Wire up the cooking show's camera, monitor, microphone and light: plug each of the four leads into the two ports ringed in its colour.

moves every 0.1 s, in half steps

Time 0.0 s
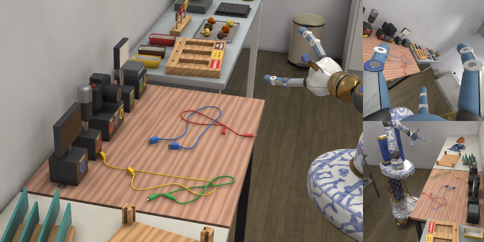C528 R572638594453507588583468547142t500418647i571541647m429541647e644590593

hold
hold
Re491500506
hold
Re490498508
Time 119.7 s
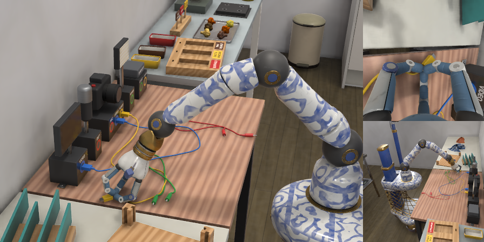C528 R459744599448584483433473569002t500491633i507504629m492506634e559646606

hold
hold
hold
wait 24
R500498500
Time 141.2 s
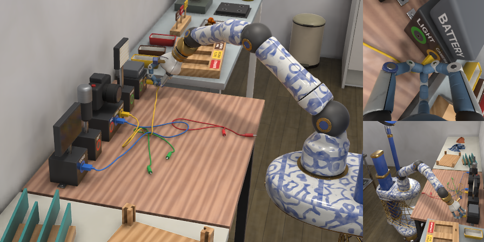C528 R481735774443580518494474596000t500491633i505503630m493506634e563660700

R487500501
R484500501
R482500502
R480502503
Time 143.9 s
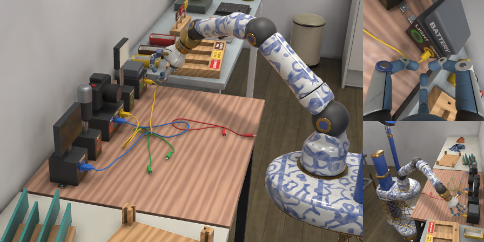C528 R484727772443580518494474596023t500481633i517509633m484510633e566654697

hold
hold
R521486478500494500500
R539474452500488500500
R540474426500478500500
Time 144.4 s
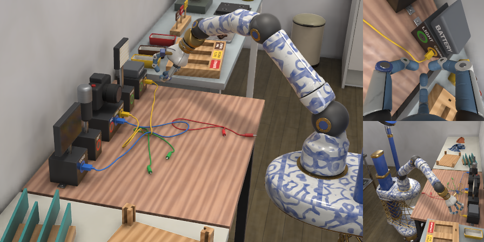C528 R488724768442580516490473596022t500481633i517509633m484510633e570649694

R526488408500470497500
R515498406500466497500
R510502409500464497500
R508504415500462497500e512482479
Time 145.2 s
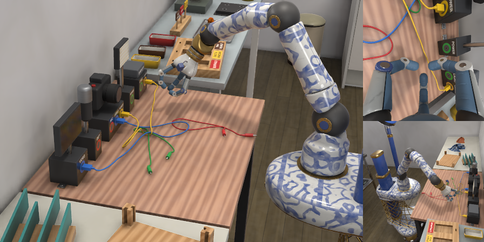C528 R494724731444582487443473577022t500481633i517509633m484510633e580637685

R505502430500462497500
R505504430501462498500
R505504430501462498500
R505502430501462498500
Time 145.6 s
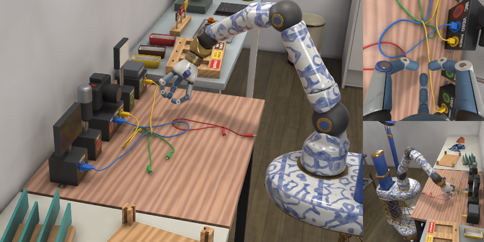C528 R495725715451583473423473558022t500481633i517509633m484510633e580636683

R504502432501464498500
R505502430501464498500
R506504426501462498500
R506504421501462498500
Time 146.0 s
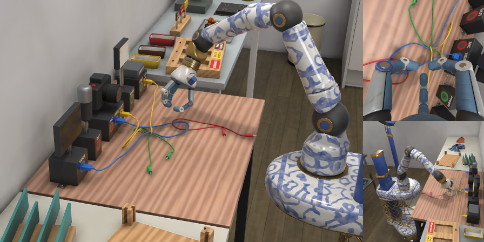C528 R496725699460584462410473534022t500481633i517509633m484510633e580635680

R507504417501464498500
R506504409501464498500
R508506403501464498500
R508510403501470498500
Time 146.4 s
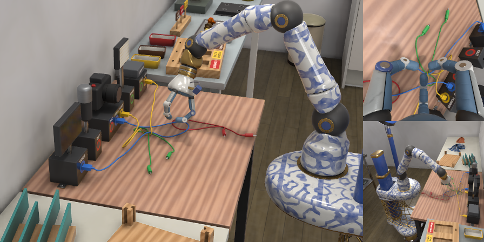C528 R498726680473585454404473509022t500481633i517509633m484510633e580634676

R508514413500478500500
R506522436500488500500
R503528458500494500500
R501518481
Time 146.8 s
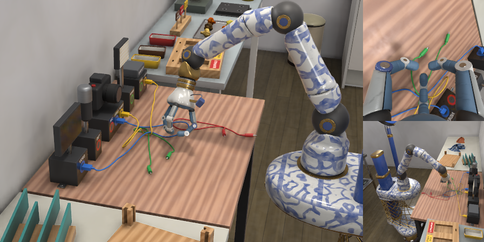C528 R500731665478585452404473498022t500481633i517509633m484510633e579634673

hold
R500500500
hold
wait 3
R496518492
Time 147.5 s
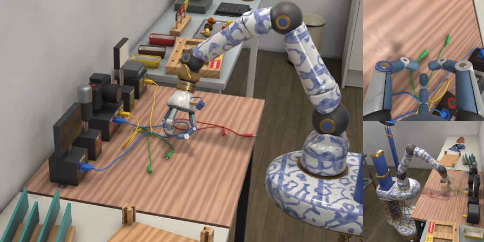C528 R500732664478585452404474498022t500481633i517509633m484510633e579634673

R493536483500498500500
R492542480
R494536484
R495528489
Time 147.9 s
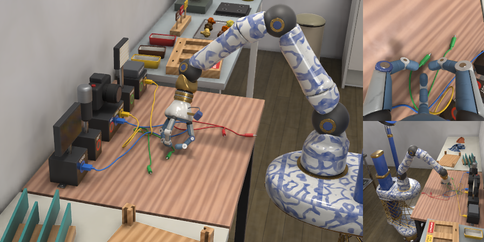C528 R498740660479585451404474497022t500481633i517509633m484510633e574637673

R497524490
R497520490
R496516492
R498510496
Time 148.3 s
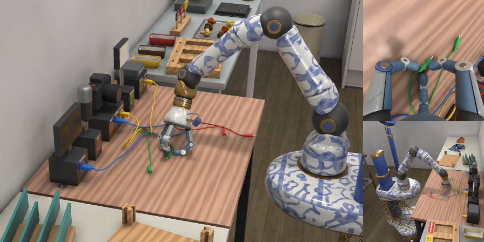C528 R498743659479585452404474497022t500481632i517509633m484510632e572638674

hold
hold
R500506497t500504501i495498500m504497501
R500504497
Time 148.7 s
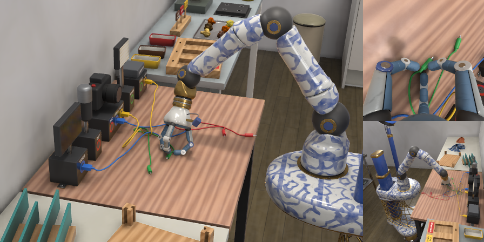C528 R498744659479585452403474497018t500484632i515509633m486509633e572638673

Rt500504500i495498500m504497500
Rt500504500i495497500m504497500
Rt500504500i500499500m504497500
R500506500t500504500i501500500m504497500
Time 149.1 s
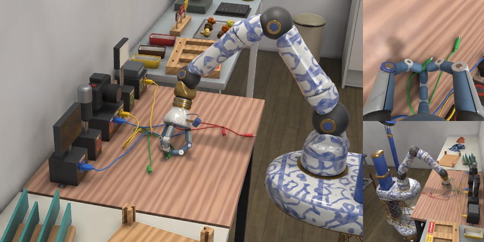C528 R497744658478585452404474497009t500488633i513507633m490506633e572638673

Rt500499500i500499500m501499499
R501504498500498500500t500503498i494496497m505496496
R501504498496498502500
R502502501493500503500
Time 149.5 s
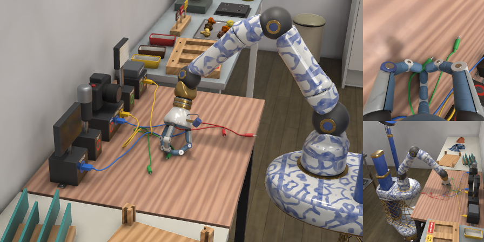C528 R498744658478584450404473497006t500489633i510505630m491506633e572638674

R502502501492500504500
R500502500492500504500
R500500500493500503500
Rt500504498i497499500m506496496
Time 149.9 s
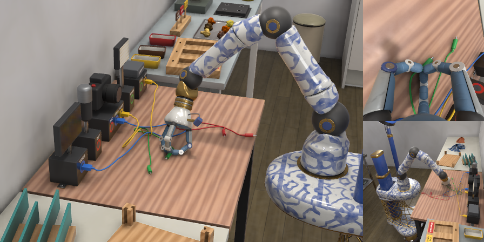C528 R498744658476581446404471498004t500489632i507504629m492506633e572639677

hold
R500498500t500505497i497498499m507495495
Rt500506496i496498498m508494493
Rm509493493
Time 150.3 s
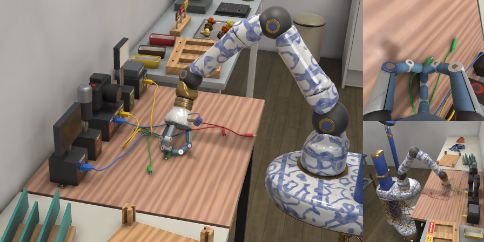C528 R498743658476581446404471498002t500490632i506503629m492506633e572639677

Rt500507496i495497497m510493492
Rt500508495
R500498500i494497496m511492491
R500488500t500509494i493496495m512491490
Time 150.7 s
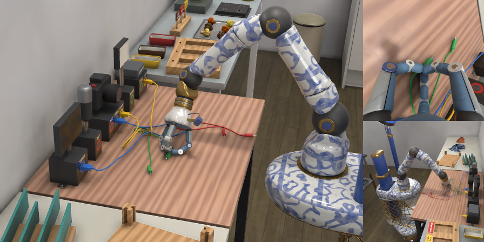C528 R498743658476581446404471498001t500491632i505503629m492506633e572639677

R500476500500502500500
R501464506500506500500
R498454516500512500500
R493452534500522500500
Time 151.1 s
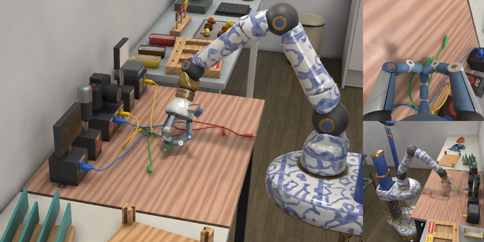C528 R497735661472581448405470505001t500491632i505503630m492506633e576636675

R489458551498530499500
R487468564497534500500
R486482566499536502500
R487490564500536500500
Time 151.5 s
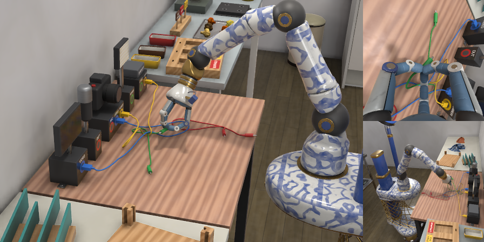C528 R494729675460580456409471529001t500491632i505503630m492506633e581633675

R486494561498538499500
R487496560497538500500
R488498555499536502500
R489498554502538501500
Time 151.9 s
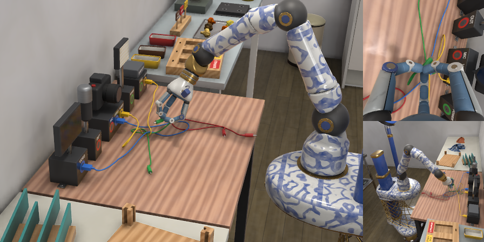C528 R491728688449580467421471553001t500491632i505503630m492506633e583633676

R488498552500538500500
R488496552499538502500
R488498552499538502500
R488498555500538500500
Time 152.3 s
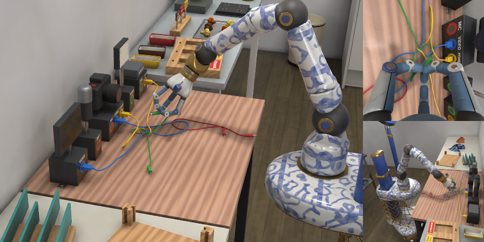C528 R488728700442579482439472574001t500491632i505503630m492506633e583633676

R486498554500536500500
R487496557502536501500e490504490
R486496558500538503500
R483498562499538502500t500509494i492496494m513491489
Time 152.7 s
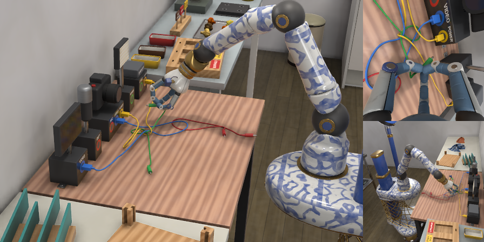C528 R485727713439579499462472588001t500491632i505503630m492506633e581634675

R482500568500538500500i493496495
R477504572500536500500i492496494
R473508569502532501500t500511492i491495492m515490487
R471516558502522501500t500509494i492495494m513490489
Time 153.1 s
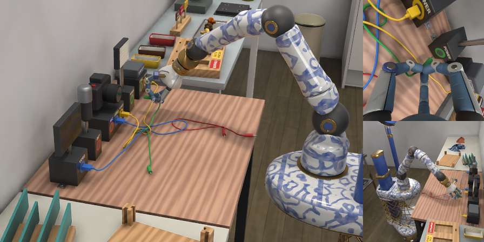C528 R479729728440579514485472595001t500491633i505503630m492507633e574638675

R471522541502514501500t500511492i491494492m515489487
R476526524t500512491i489494491m516489485
R479524512t500511492i491494492m515489487
R489514505t500509494i493496494m513491489
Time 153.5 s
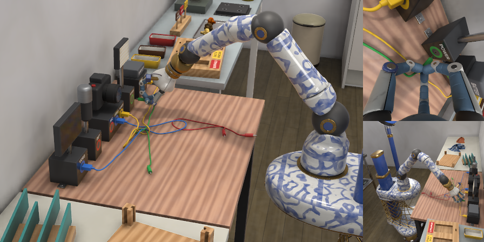C528 R474734733441579516489472595000t500491633i505503630m492506634e567643678

hold
hold
R500498500
hold
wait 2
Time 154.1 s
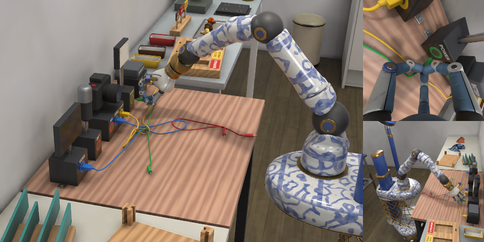C528 R474734733441579516489472595001t500491633i505503630m492507634e567644678

R494502501500502503500t500510493i491495493m515489488
R492504501t500511492i491494492m515489487
R489504502501502506500i490494492
R489502502m515489486
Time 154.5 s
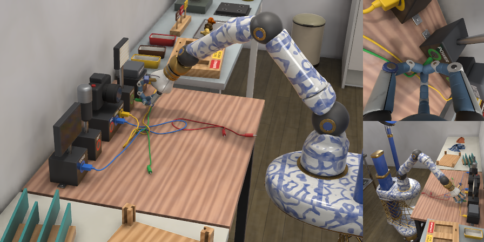C528 R472735733438577518491471595000t500491633i505503630m493506634e567644679

R490502503
R490502503
R489502502
R489500502
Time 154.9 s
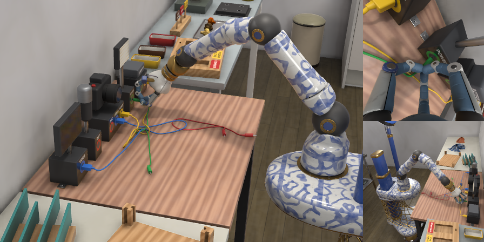C528 R470735734438577518491471595000t500491633i505503630m492506634e565646680

Rt500513491i488493490m517488484
Rt500514489i487492488m519487482
Rt500515488i485492486m520486480
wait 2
R492502501
R489502502
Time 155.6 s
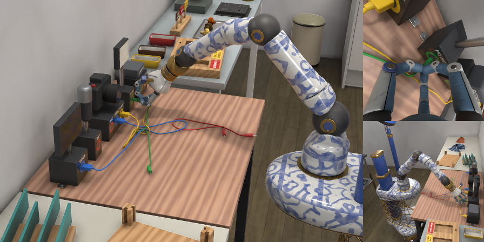C528 R470735734438577518491471595000t500491633i505503630m492506634e565646680

R486500502
R483500503
R483502503
R483502503
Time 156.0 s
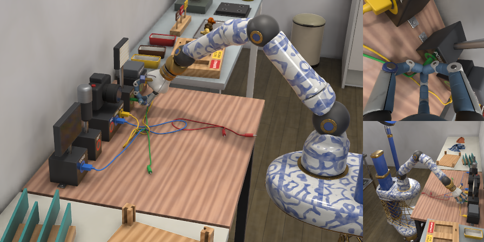C528 R469735734438577518491471595000t500491633i505503630m492506634e564647680

hold
Ri486492487
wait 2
R489502502t500514490i488493489m518488483
R494500501t500505495i497498496m508494491
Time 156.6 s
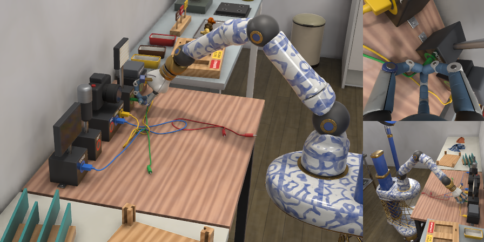C528 R469735734438577518491471595000t500490633i505502630m492506634e564647680

Rt500494499i508505501m496501497
R496500499t500491501i512507503m491504499
Rt500490501i512507504m490504500
R503500500t500494501i508505503m493503501
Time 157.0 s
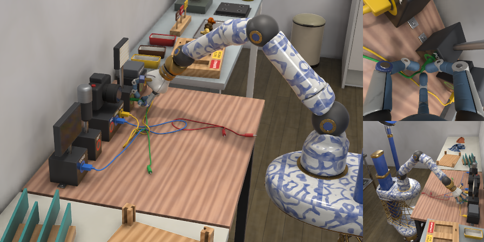C528 R469735734438577518491471595018t500481633i512507630m484509632e564647680

R503498500t500498500i508505503m498501500
R504494498t500501500i508505503
R507486497t500501500i507504503m501500500
R512478496i506503503
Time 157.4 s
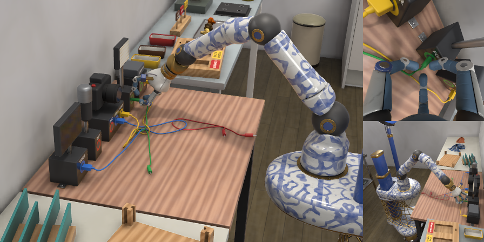C528 R470733734438576518491471595024t500481633i519511633m483509632e565645679

R522468493500500500500i501500501
R525464493i498498499
R518474495i497498499
Ri497499499
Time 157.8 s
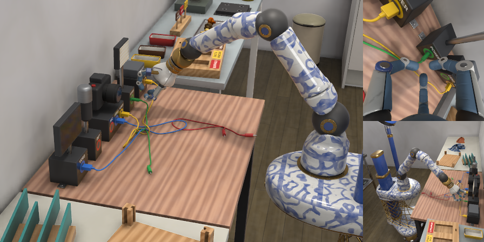C528 R474727733438576518491471595023t500481633i518510633m484509632e570641677

hold
hold
R519486479500492500500
R536474457500482500500
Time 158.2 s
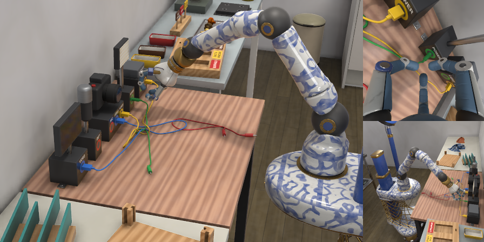C528 R477725730437576515487470595022t500481633i517510633m484509632e572639676

R533476440500474497500
R517490434500466497500
R506498436500462497500
R503500443500464497500
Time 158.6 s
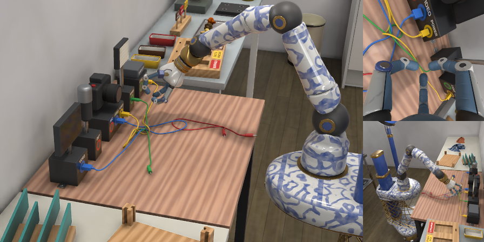C528 R480723716436577500464470589022t500481633i517510633m484509632e579635676

R501502447501464496500
R500502451501462496500
R500502451500462497500
R499502456500464497500
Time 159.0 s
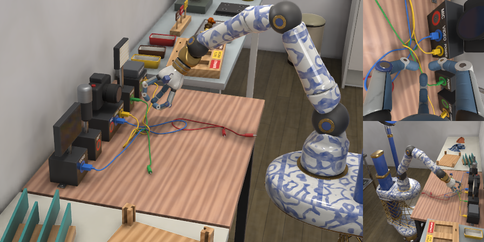C528 R480724704441579484441471576022t500481633i517510633m484509632e579635677

R499502456501464498500e487508501
R500504458501464498500
R498502457502462497500
R500502458501462496500
